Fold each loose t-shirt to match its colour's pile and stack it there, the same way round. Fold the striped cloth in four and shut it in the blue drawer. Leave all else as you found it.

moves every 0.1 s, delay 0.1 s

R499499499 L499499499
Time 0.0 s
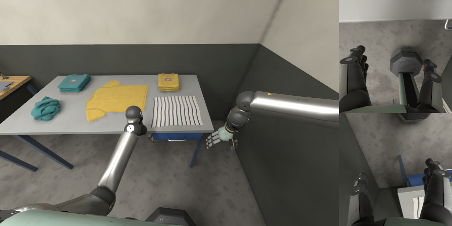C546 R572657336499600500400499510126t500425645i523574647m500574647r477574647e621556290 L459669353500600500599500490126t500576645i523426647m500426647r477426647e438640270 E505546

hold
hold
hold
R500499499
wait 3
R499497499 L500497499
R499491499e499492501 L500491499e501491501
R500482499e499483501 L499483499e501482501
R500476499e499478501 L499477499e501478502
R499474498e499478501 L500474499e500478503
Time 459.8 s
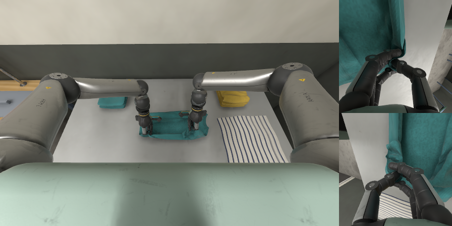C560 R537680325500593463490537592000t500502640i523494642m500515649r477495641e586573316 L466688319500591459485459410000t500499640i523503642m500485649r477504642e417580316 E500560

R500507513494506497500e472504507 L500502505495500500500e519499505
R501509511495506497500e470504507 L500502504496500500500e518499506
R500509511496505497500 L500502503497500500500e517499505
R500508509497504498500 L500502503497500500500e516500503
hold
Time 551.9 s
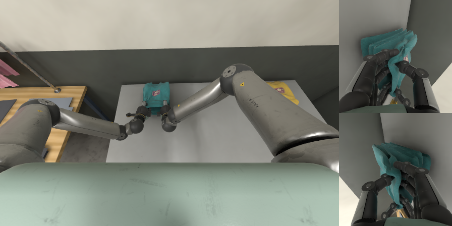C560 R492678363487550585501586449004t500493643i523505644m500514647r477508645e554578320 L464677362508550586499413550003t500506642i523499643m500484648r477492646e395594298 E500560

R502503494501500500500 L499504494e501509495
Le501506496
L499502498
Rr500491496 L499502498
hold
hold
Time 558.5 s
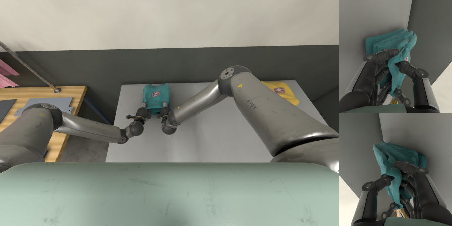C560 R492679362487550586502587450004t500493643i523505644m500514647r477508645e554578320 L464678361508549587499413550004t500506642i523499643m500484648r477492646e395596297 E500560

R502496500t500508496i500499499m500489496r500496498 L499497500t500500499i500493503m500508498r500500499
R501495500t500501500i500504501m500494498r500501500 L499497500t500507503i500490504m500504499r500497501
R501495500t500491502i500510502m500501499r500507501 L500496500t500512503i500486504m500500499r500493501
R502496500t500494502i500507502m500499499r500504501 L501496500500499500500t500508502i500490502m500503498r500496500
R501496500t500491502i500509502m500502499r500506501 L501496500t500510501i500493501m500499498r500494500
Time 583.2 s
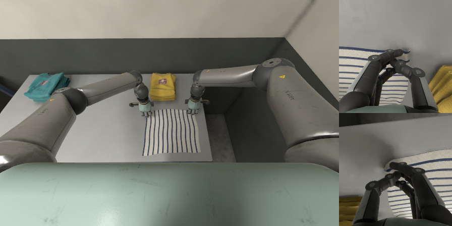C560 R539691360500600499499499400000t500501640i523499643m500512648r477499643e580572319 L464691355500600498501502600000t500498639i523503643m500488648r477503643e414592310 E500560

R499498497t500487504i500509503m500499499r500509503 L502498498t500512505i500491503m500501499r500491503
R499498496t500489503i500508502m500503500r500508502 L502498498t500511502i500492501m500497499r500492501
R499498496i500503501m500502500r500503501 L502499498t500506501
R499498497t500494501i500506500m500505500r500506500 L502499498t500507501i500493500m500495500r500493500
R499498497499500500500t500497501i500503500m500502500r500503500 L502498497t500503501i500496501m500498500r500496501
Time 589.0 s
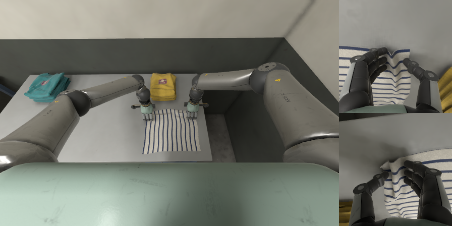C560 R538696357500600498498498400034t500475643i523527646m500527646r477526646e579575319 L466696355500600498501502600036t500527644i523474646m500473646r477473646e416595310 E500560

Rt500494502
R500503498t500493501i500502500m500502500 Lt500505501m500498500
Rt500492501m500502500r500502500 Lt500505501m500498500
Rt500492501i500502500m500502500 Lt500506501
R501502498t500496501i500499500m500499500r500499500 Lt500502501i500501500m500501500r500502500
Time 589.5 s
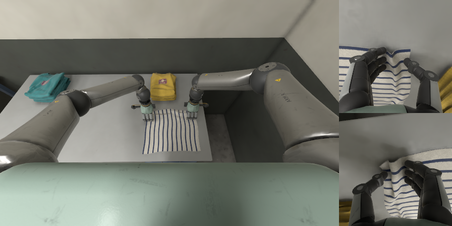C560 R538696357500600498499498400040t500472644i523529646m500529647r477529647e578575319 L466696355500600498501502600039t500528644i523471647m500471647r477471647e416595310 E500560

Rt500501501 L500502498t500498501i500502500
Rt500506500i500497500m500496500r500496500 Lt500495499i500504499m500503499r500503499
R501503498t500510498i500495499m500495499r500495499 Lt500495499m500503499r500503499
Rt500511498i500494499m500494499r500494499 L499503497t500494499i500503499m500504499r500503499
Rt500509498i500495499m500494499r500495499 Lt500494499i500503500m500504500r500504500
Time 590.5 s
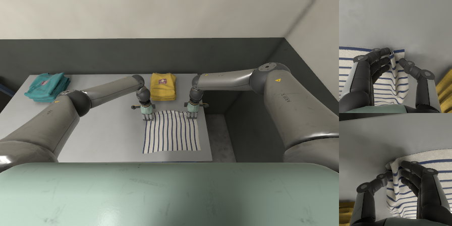C560 R538696357500600497499497400017t500485642i523520645m500519645r477519645e579575318 L466696354500600498501502600015t500514641i523482645m500481645r477481645e416595310 E500560

Rt500498502i500500501m500500501r500500501 Lt500501501i500502500r500502500
R501503498t500497502 L500502499t500503502i500500501m500500501r500500501
Rt500496502 L500503499t500504502
Lt500504502i500499501m500499501r500499501
R500503498 L500503499t500505502i500498501r500498501
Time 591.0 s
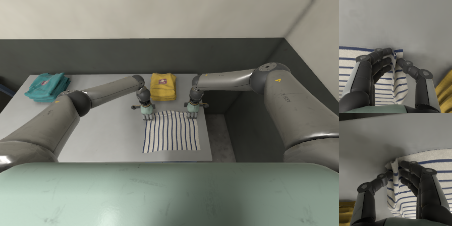C560 R538696357500600498499498400017t500484643i523519646m500518646r477518646e579575319 L466696354500600498501502600013t500513642i523484645m500483645r477484645e417595310 E500560

Rm500500501r500500501 Lt500506503m500498502r500498502
Ri500501501m500501501r500501501 L500503498t500504502r500498501
R501503498t500501500i500499500m500499500r500499500 Lt500500501i500501500m500500501r500500501
Rt500504499i500497499m500497499r500498499 L500503498
Rt500507498i500496499m500496499r500496499 L500502498t500499500r500501500
R501502498t500510496i500494498m500494498r500494498 Lt500495499i500503499m500502499r500503499
Rt500511495i500494498m500494498r500493498 L500503497t500493498i500505499m500504499r500504499
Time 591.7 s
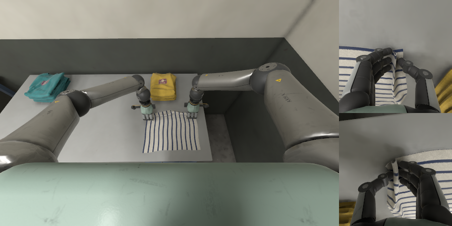C560 R538696356500600497499497400007t500489641i523515645m500514645r477514645e579575318 L466696354500600498501502600011t500513643i523484646m500484646r477484646e416595310 E500560

R500502498t500511495i500493498m500493498r500493498 Lt500489496i500507498m500506498r500506498
Rt500507497i500496499 Lm500505499r500505499
R500501498t500505499i500498500m500496500r500498500 Lt500495498
R500502498t500504500 Lt500498500i500501500
Rt500502500i500500501m500497500r500500501 Lt500500501i500500501m500502501r500500501
R500503498t500501500m500497500r500500501 L500502499t500502501i500499501m500501501r500499501
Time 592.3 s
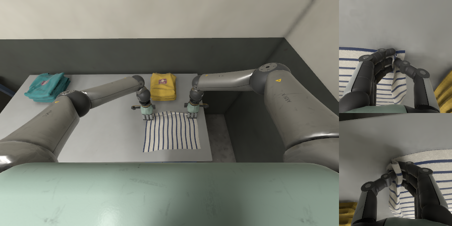C560 R538696356500600498499498400000t500494640i523510644m500512644r477509644e579575318 L466696353500600497501503600001t500506641i523490644m500487644r477490644e416595310 E500560

Rt500500501i500501501r500501501 L500503499t500502501i500499501r500498501
Lt500501501r500499501
R500503498t500502500i500500501r500500501 L499503498t500500501i500500501m500501501
Rt500504499i500499500m500496500r500499500 Lt500497499i500502500m500502500r500501500
Rt500508496i500496499m500493499r500497499 Lt500492497i500505499m500505499r500503499
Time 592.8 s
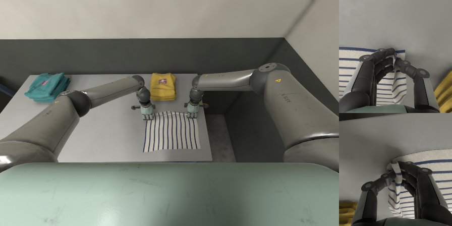C560 R538696356500600498499498400000t500494641i523509644m500512645r477508644e579575319 L466696353500600498501502600001t500507642i523490645m500488645r477490645e416595310 E500560

R500503497t500511495i500495499m500492498r500495499 L500503498t500489494i500507497m500507498r500505498
Rt500514493i500494498m500490497r500493498 L500502498t500485492i500508496m500510497r500507497
Rt500515492i500495498m500489497r500494498 Lt500485492i500507497m500511497r500507498
R500502497t500515492i500496499r500495498
Rt500515492i500497499 L499503498
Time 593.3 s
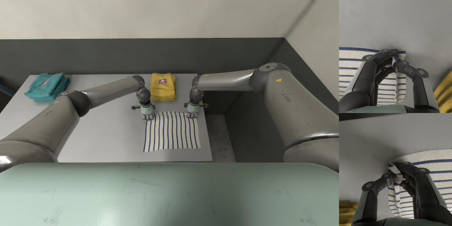C560 R538696356500600498499498400000t500495641i523504643m500512645r477505644e579575318 L466696353500600498501502600000t500504641i523499642m500488645r477497643e416595310 E500560

Rm500487496 Lt500485492m500512497
Rr500495498 Lr500503499
Rt500516491i500498499 L500502497
R501503497 Li500501500m500513496
L499503498t500485491i500502500
hold
Lr500503499
Lm500514496
L499502497t500484491
R501499496501500499500 L499499496501500500500
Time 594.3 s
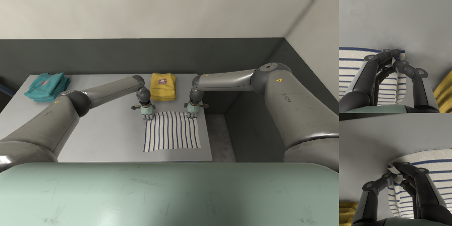C560 R538696356500600498499498400000t500495642i523503643m500512645r477504644e579575318 L466696353500600498501502600000t500504642i523501642m500487645r477498643e416595310 E500560

R500495494502500499500 L499494495502500500500
R500490493503500500500i500497499 L499490493503499500500i500501500r500504499
R501487493504499500500 L499487492504499500500m500516495r500504498
R501487492504499500500m500485495 L500488491505500500500
R501488491504500500500r500495498 L500489492505500500500t500485491
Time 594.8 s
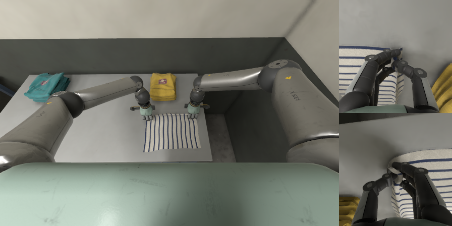C560 R538691352500600503500503400000t500496641i523501642m500513646r477504643e585571317 L466691350500600504500496600000t500502641i523502642m500486647r477498643e409594307 E500560

R501489492505500500500 L499490492505500500500i500501499
R501490492506500500500 L499489491505500500500
R501491491506500500500 L500490490506500500500i500501500r500504498
R500491491506500500500 L500491490506500500500
R500492491505500500500 L500493490505500500500m500517494
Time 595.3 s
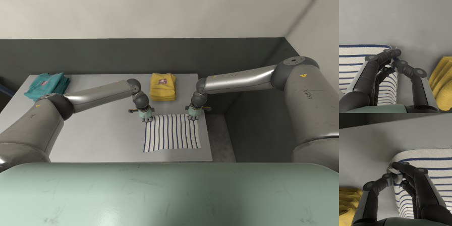C560 R538686348500599514499514401000t500496642i523501642m500513646r477504643e592568316 L466686345500599514501486599000t500502641i523503642m500486647r477498643e402593304 E500560

R501494492505500500500 L499494491504500500500
R501496493504500500500 L500496492504500500500
R501497493503500500500 L499497493504500500500r500505498
hold
hold
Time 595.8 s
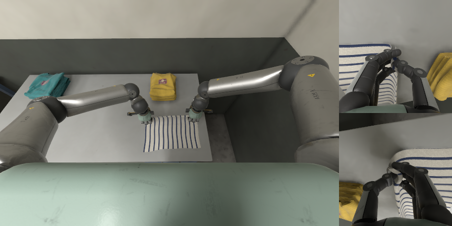C560 R538684346500598520499520402000t500496642i523501642m500513646r477503643e595567315 L466684342501598521501479598000t500502641i523503642m500486647r477498643e399593302 E500560

hold
Li500501500
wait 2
B498500500
B489500500
B474500500
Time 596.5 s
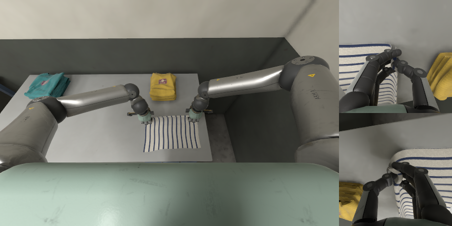C560 R538684345500598520499520402000t500496642i523501642m500513646r477503643e595567313 L466684342501598521501479598000t500502641i523504642m500486647r477498643e399593300 E500560

B462500500
B458500501
B464500501
B478500500
hold
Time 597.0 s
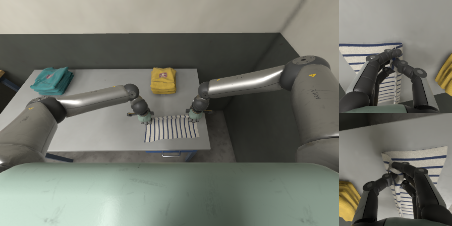C560 R538683347500598521499521402000t500496642i523501642m500513646r477503643e595567317 L466683343501598522501478598000t500502641i523504642m500486647r477498643e399594305 E500560

hold
hold
hold
hold
hold
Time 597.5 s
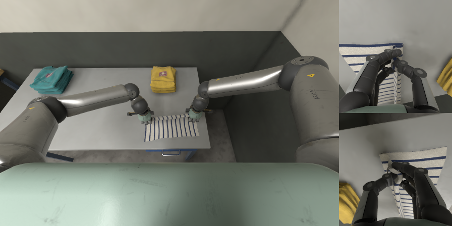C561 R538685345500598520499520402000t500496642i523501642m500513646r477503643e595567313 L466684341501598521500479598000t500502641i523504642m500486647r477498643e399593300 E500560

hold
hold
hold
hold
R500499498 L500499498
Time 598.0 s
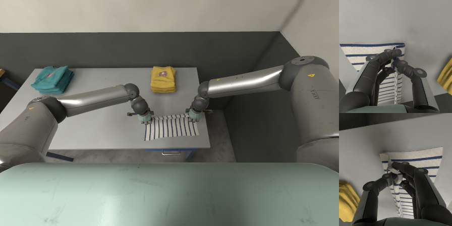C560 R538684345500598520499520402000t500496642i523501642m500513646r477503643e594567314 L466684342501598521501479598000t500502641i523504642m500486647r477498643e399593302 E500560

hold
hold
hold
L500499500
R501500499502500500500 L500499499502500500500
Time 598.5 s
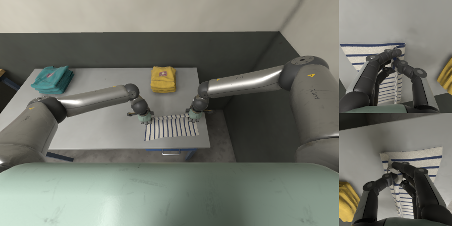C560 R538684346500598520499520402000t500496642i523501642m500513646r477503643e594567315 L466684342501598521501479598000t500502641i523504642m500486647r477498643e399593302 E500560

R501500497506500500500 L500500497506500500500
R500501495510500500500 L500502494509500500500
R500502493512500500500 L500502492512500500500
R500503493513500500500 L501503491514500500500
R500504493515500501500 L501504491515500500500
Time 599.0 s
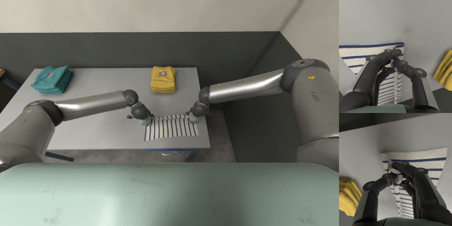C560 R538685344501594534499534406000t500496642i523501642m500513646r477503643e597570313 L466685340501594535501465594000t500502641i523504642m500486647r477499643e394596297 E500560

R501505492516500501500e511519489 L501505491515500500500
R501505492516500500500e512522487 L501506491515500500500t500485491e491494497
R501506491515500500500e509520489 L502506490515500500500e498485509
R501507491514500500500e502514494 L501506490514500500500
R501508492513500500500e492508502 L500507490513500500500
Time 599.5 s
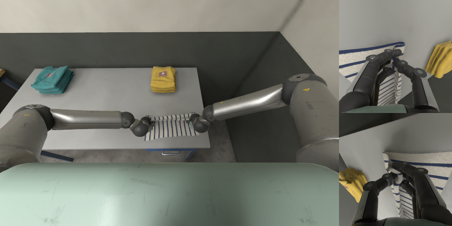C560 R538688341501581559499559419000t500496641i523501642m500513646r477503643e601580308 L467688336500581559500441581000t500501641i523504642m500486647r477499643e393592298 E500560

R501507493511500500500e484503508 L499506492511500500500t500485491
R501504496508500500500e484500509 L497503496508500500500e526489523
R501501498e491499505 Le513495510
Re497499502 L498500499
L499499499501500500500
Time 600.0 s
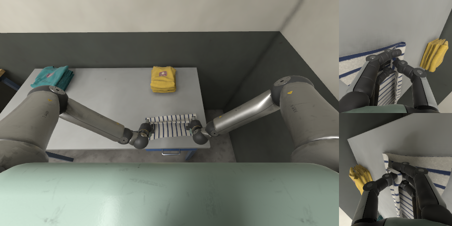C560 R539691339501572569499569428000t500496641i523501642m500513646r477503643e596580310 L467690334501572569500431572000t500501641i523504642m500486648r477499643e403587308 E500560

L499500498
hold
hold
hold
R501498500t500513493i500499500m500486495r500497499 L499498500t500487492i500499500m500517494r500503499
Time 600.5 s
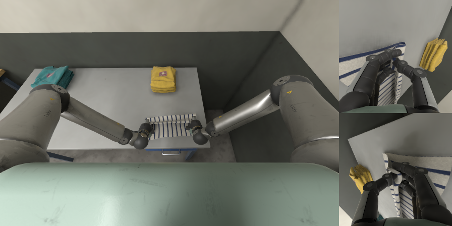C560 R539691339501572569499569428000t500496641i523501642m500513646r477503643e595580311 L467691334501572570501430572000t500501641i523504642m500486648r477499643e404586309 E500560

R501497501t500504498i500504502m500491497r500502501 Lt500496497i500494502m500512496r500498501
R501497502t500493502i500510504m500497500r500508503 L499497500t500509502i500486504m500504498r500490503
R501498502t500491503i500510504m500499500r500508503 L500497500t500509503i500489504m500505499r500492503
R500498501t500487503i500510503m500503500r500511502 L500498501t500513504i500489503m500501499r500490503
R500497501t500493502i500504501m500501500r500504501 L500498501t500510503i500495502m500501500r500495502
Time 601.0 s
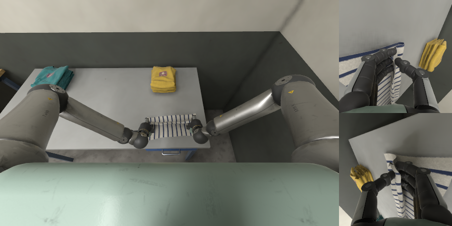C560 R539690340501572569499569428007t500488644i523511646m500513646r477512647e596580311 L466690335501572570501430572003t500510644i523491646m500489647r477490646e403586309 E500560

R500497501t500494501i500505500m500504500r500504500 Lt500508501i500494501m500496500r500494500
R499497501501499501500t500498500i500502500m500501500r500501500 L501497500t500502500i500498500m500499500r500499500
R499497500t500495500i500505500m500505500r500504500 L501497501t500503500i500496500m500496500r500497500
R500497500500500500500t500498500i500502500m500501500r500501500 L500497501t500501500i500498500m500498500r500499500
R500498501t500496500i500504500m500504500r500504500 L500498500t500504500i500495500m500495500r500496500
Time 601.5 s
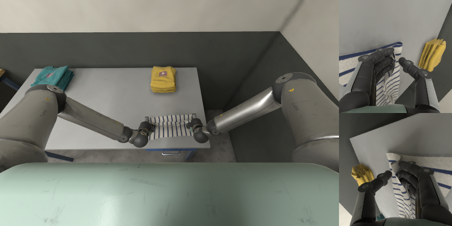C560 R539688341500572570499570428018t500482645i523517647m500517646r477517647e597578311 L467689336501572570501430572014t500517645i523485647m500485647r477485647e402586308 E500560

R500498501t500498500i500502500m500501500r500502500 L500498500t500501500i500499500m500499500r500499500
R501498500t500495500i500505500m500505500r500505500 L500498500t500504500i500496500m500496500r500496500
R500497500t500498500i500501500m500502500r500501500 L500497501t500501500i500499500m500499500r500499500
R500497501t500496500i500504500m500504500r500504500e505503496 L500497501t500504500i500496500m500496500r500496500
R500497501t500493500i500506500m500506500r500506500e507503495 L500497500t500507500i500493500m500493500r500493500
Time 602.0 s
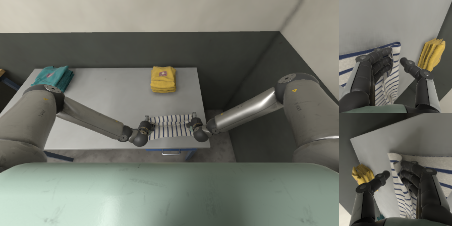C560 R539687342500572570499570428025t500478645i523521647m500521647r477521647e598578310 L467688337501572570501430572021t500520645i523482647m500481647r477482647e401585308 E500560

Rt500493500i500507500m500507500r500507500e504502497 Lt500510500i500490500m500491500r500490500
Lm500493500
Rt500497500i500503500 Li500496500
hold
hold
hold
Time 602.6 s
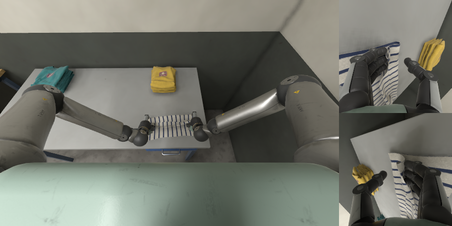C560 R539687342500572570499570428039t500471645i523528647m500528647r477528647e599579309 L467687337501572570501430572040t500530645i523472647m500472647r477472647e401585307 E500560

R500498493499500500500 L500499493498500500500
R500498486497500500500 L500498487496500500500t500499500r500501500
R499498483496500500500i500499500 L500498482496500500500
R499497483496500500500t500501500m500499500 L500497482496500500500i500501500m500501500
R499497484496500500500 L501497484496500500500
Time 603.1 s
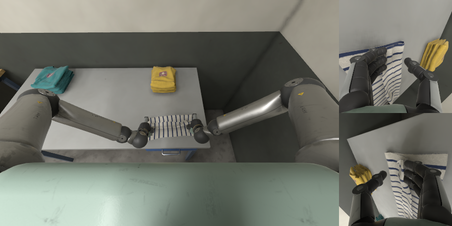C560 R539687336500575566499566425039t500471645i523527647m500528647r477528647e603581307 L467687330501576565501435576039t500529645i523472647m500472647r477472647e396588303 E500560

R500497488495500500500r500499500 L501498488495500500500r500501500
R499498493494500500500 L503497492494500500500e480521471
R500497497494500500500 L502496497494500500500e481525466
R499495500494500500500 L503496499494500500500e486527466
R500495501493500500500t500501500r500499500e509512486 L501496501493500500500t500499500i500501500m500501500e493527468
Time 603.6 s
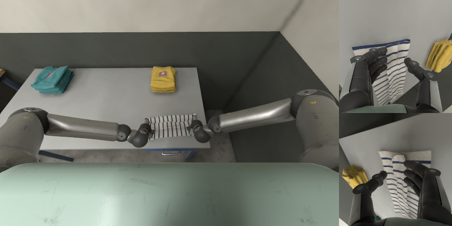C560 R538685333500582557499557418038t500471645i523527647m500527647r477527647e610586299 L468685327501583556501444583038t500529645i523473647m500473647r477473647e387599289 E500560

R500495502493500500500i500499500m500499500e505511490 L502495502493500500500e501528472
R500495502493500500500m500499500e500508495 L501494503493500500500r500501500e507530475
R499494503492500500500e496505501 L502494503493500500500t500499500e515530480
R499495503492500500500r500499500e494503504 L501494503493500500500t500498500m500501500e521527485
R498495503492500500500t500501500i500499500e492500506 L501495503492500500500t500499500i500501500e524521497
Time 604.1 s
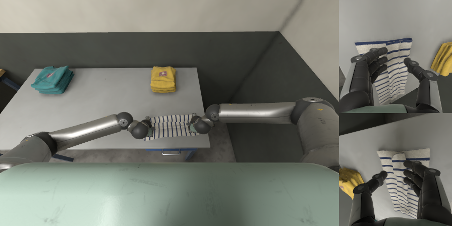C560 R538683334500589545499545411036t500472645i523526647m500526647r477526647e611589297 L469683328501590545501455590036t500528645i523474647m500474647r477474647e391614276 E500560

R498495503492500499500e491499508 L502495503492500500500t500499500r500501500e524511511
R498496504492500499500m500499500 L506495504492500500500e515489533
R498497504492500500500t500501500i500499500 L503497504492500501500t500499500i500501500e506467548
R498498504492500500500 L498498505492499502500e505469541
R498499504492500500500t500501500i500499500m500499500r500499500 L498499505492499501500m500501500r500501500e507483525
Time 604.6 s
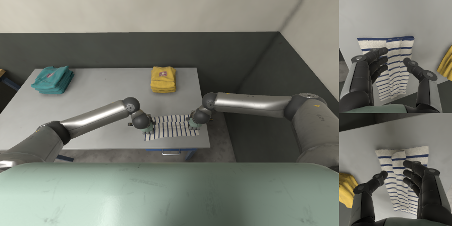C560 R537682336500595531500531405034t500473645i523525647m500525647r477525647e607588300 L469682330500595531501469595034t500527645i523475647m500475647r477475647e398607290 E500560

R498499505493500500500 L502499504492500500500e509490517
R498500505493500500500t500501500i500499500m500499500 L503500504492500500500t500499500i500501500e510491515
R498501506493500500500 L503501505492500500500e510491514
R498502507493500500500r500499500 L503501507493500500500m500501500r500501500e510491514
R498502507493500500500 L503502507494500500500e510492513
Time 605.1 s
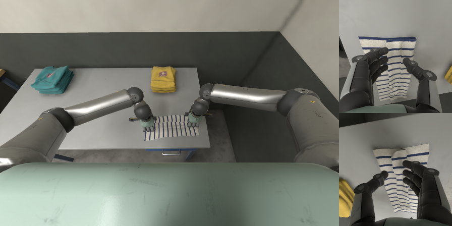C560 R536682339500599517500517401033t500474645i523524646m500524646r477524647e602587304 L471682333500599516501484599032t500526645i523476647m500476647r477476647e403602299 E500560

R498502507493500500500 L503503507494500500500e510493512
R498502507494500500500 L503502507494500500500e510492511
R499503506495500500500t500501500i500499500m500499500 L503502506494500500500t500499500i500501500e510492511
R499503506495500500500 L503502505495500500500e510493510
R499503506495500500500 L503502505495500500500e510494510
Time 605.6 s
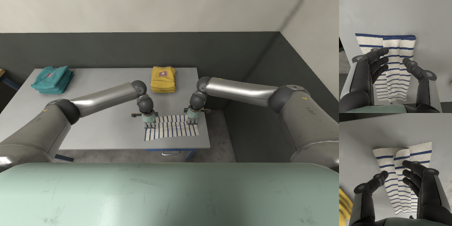C560 R535684343500600506500506400031t500475645i523523646m500524646r477524647e597587307 L473684337500600505501495600031t500525645i523477646m500476647r477476647e408598304 E500560

R498502506496500500500 L502503505495500500500e509493509
R498502504496500500500 L502503505496500500500e508494507
R499501502 L501501503e505496504
R500500500
hold
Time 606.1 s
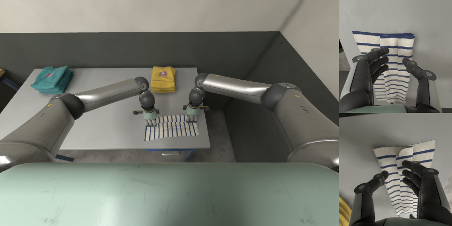C560 R534685345499600500500500400031t500475645i523523646m500523646r477524647e593587309 L473686339500600499501501600031t500525645i523477646m500476647r477476647e411596307 E500560

hold
hold
hold
R500502500t500501500r500499500 L499502500t500498499m500501500r500501500
R500504500499500499500t500505499i500498500m500498500r500497499 L499504501499500500500t500494498i500502499m500503499r500503499e503496504
R500506501498500499500t500503500i500497500m500497500r500497500 L499506502498500500500t500497500i500503500m500503500r500503500e505494506
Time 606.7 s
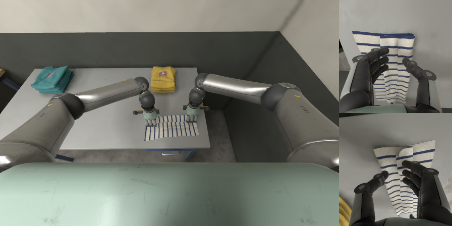C560 R534686345500600500500500400030t500475645i523523646m500523646r477523647e592587309 L473686339500600499501501600030t500524645i523477646m500477647r477477647e411595308 E500560

R499507501498501500500t500504499r500497499 L499506503498500499500t500497500i500502500m500502500r500502500e505495505
R499508501498501500500t500500501i500499500m500499500r500499500 L499507503498500499500t500501501i500500501e505496504
R500508501498500500500t500503500i500497500m500497500r500497500 L498508503498500500500t500498500i500503500m500503500r500503500e507497505
R500508501498500500500i500498500m500498500r500499500 L498508503498500500500i500501500m500501500r500501500e508497505
R500507502498500500500t500508497i500496499m500496499r500496499 L498507503498500500500t500493498i500503499m500503499r500504499e508497504
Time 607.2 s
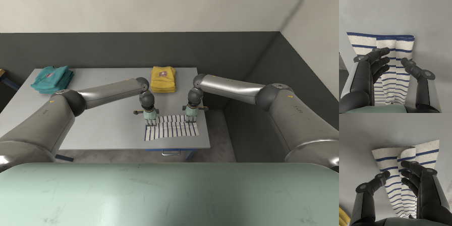C560 R534690346500600496499496400023t500479645i523520646m500520646r477519646e588589310 L473691341500600495501505600023t500521645i523480647m500480646r477480647e414593310 E500560

R500506502498500500500t500502500i500498500m500498500r500498500 L499505503t500498500i500502500m500502500r500502500e507498503
R499505500498500500500t500502500i500499500m500499500r500499500 L500504501499500500500t500498500i500502500
Rt500506498i500497499m500497499r500497499 L500502500t500493498i500504499m500504499r500504499
Rt500498501i500501501m500501501r500501501 Lt500500501i500502500m500501500r500501500
Rt500502500i500498500m500499500r500499500 Lt500498500m500501500r500501500
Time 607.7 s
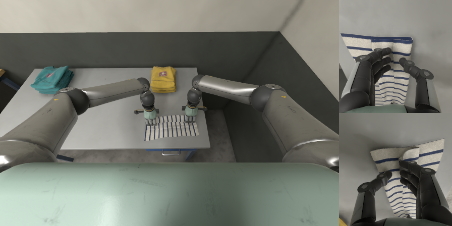C560 R534694347500600492499492400014t500485643i523516646m500516646r477516646e585590310 L472694342500600493501507600014t500515644i523483646m500484646r477484646e416593310 E500560

Rt500497502i500500501m500500501r500501501 Lt500503502r500499501
Rr500499500 Lt500503501
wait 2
Rt500499500
R500500499 L500500499
R500501499 L500501499
R500502499 L500502499
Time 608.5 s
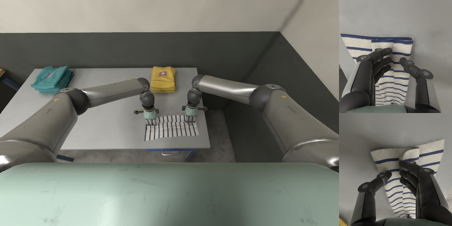C560 R534694347500600492499492400017t500482645i523517647m500517647r477517646e585590311 L472694342500600493501507600017t500518645i523484646m500484646r477483647e416593310 E500560

R500502499 L500502499
R500502498 L500502499
R500502498 L499502498
R500502499 L499502498
R500502499
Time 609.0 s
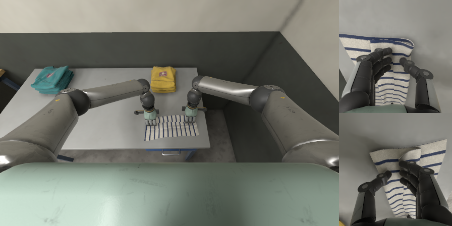C560 R534695347500600493499493400017t500482645i523517647m500517647r477517646e585591310 L472695342500600493501507600017t500518645i523484646m500484646r477483647e416594310 E500560

hold
L500502499
hold
Rt500498501
hold
R500502498 L499501498
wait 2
